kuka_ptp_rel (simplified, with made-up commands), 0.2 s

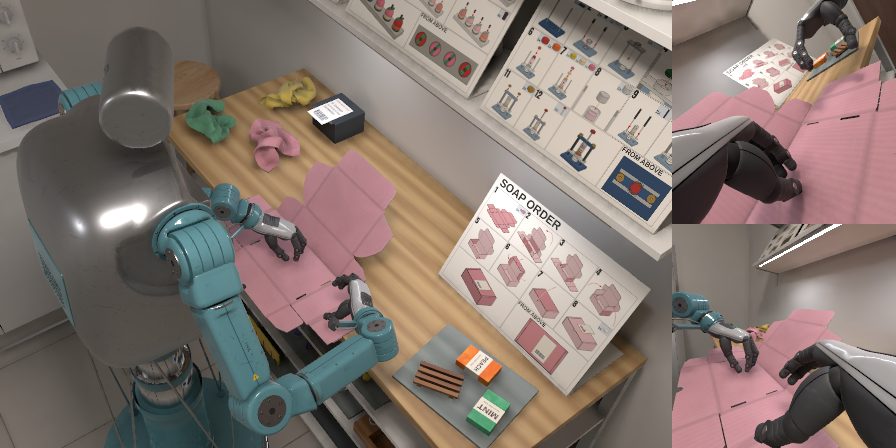R joints -2 34 0 97 99 -69 -38, 356 -213 881, -22 66 -72, 77 57 29, 64, tips 15 8 125, 22 87 126, 4 88 125. L joints 1 12 -37 110 8 -45 2, 378 -3 823, 21 -21 -96, -76 59 -29, 11, tips 14 -32 125, 21 -57 126, 4 -57 125. Torso joints 362. Base. Camera -255 -1020 2170, 42 56 -72, 81 -58 2

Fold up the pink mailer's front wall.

R: PTP_REL {A1 -9.13, A2 -3.20, A3 2.73, A4 7.99, A5 -2.21, A6 5.86, A7 -6.26}
R: GRIP(58.7)
R: SET_thumb({thumb_x 0.0, thumb_y -8.8, thumb_z 0.9})
R: SET_index({index_x 0.2, index_y 2.3, index_z -0.1})
R: SET_middle({middle_x 0.0, middle_y -1.5, middle_z 1.0})
L: PTP_REL {A1 -0.02, A2 -0.05, A3 -0.01, A4 0.03, A5 -0.08, A6 -0.04, A7 0.01}
L: GRIP(39.1)
L: SET_thumb({thumb_x 0.7, thumb_y -2.3, thumb_z 0.4})
